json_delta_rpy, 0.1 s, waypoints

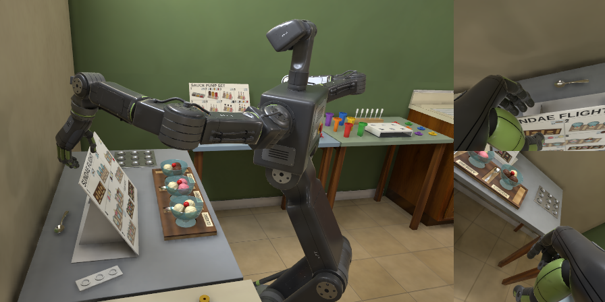R 239 -423 236, 0 0 -100, 81 58 0, 29, tips 15 16 125, 15 77 126, 6 43 74, -10 40 66, -22 39 59. L 504 458 312, -1 -47 -88, -52 -75 41, 42, tips 15 -18 124, 21 -75 126, 4 -75 125, -12 -76 122, -27 -78 109. Base. Camera -216 1128 722, 35 -86 -38, -91 -41 8

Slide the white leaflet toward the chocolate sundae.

{"right": {"position": {"x": -0.6, "y": -0.2, "z": -0.2}, "rotation": {"roll": -0.2, "pitch": 0.1, "yaw": 0.2}, "thumb": {"thumb_x": -0.1, "thumb_y": 0.2, "thumb_z": 0.0}, "index": {"index_x": 0.0, "index_y": 0.7, "index_z": -0.1}, "middle": {"middle_x": -0.1, "middle_y": 0.2, "middle_z": -0.6}, "ring": {"ring_x": 0.0, "ring_y": -0.2, "ring_z": -0.8}, "little": {"little_x": 0.5, "little_y": -0.1, "little_z": -0.9}}, "left": {"position": {"x": -9.1, "y": 39.8, "z": -20.0}, "rotation": {"roll": -6.5, "pitch": -0.3, "yaw": -14.7}, "thumb": {"thumb_x": 0.0, "thumb_y": -0.1, "thumb_z": -0.2}, "middle": {"middle_x": 0.0, "middle_y": -0.5, "middle_z": 0.2}, "ring": {"ring_x": 0.0, "ring_y": -0.4, "ring_z": 0.0}, "little": {"little_x": 0.1, "little_y": 0.3, "little_z": -0.1}}, "base": {"forward": -0.4, "left": -0.6, "turn_left": 0.0}}
